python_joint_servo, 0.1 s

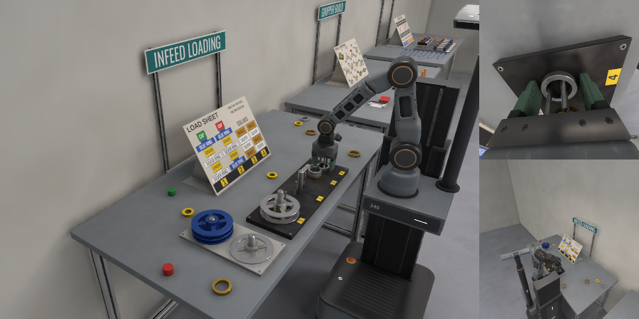R joints 78 6 135 0 40 -78, 126 -300 34, 0 1 -100, 0 100 1, 66. Torso joints 448. Base. Camera 1470 205 824, -72 -50 -48, -57 82 -1
arm.servo_j([1.354, 0.098, 2.357, 0.005, 0.695, -1.361])
arm.gripper.move(0.066)
torso.move(0.448)
base.move(0.000, 0.000, 0.000)

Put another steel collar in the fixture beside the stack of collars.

pass
